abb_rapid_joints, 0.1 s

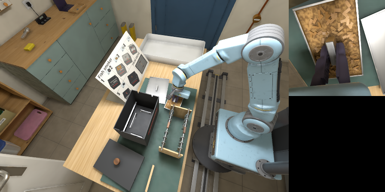R joints 20 25 11 119 10 46 57, 485 -21 55, 3 31 -95, 99 -11 0, 12. Torso joints 460. Camera 464 389 785, 25 -45 -86, -94 -34 -9
MoveAbsJ [19.9,24.8,11.1,119.1,9.7,46.3,57.0], vmax, fine, tool0;
g_MoveTo 11.5;
Set_torso [460.3];

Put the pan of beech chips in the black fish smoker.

MoveAbsJ [20.4,20.7,10.5,116.6,6.6,53.6,55.9], vmax, fine, tool0;
g_MoveTo 0.0;
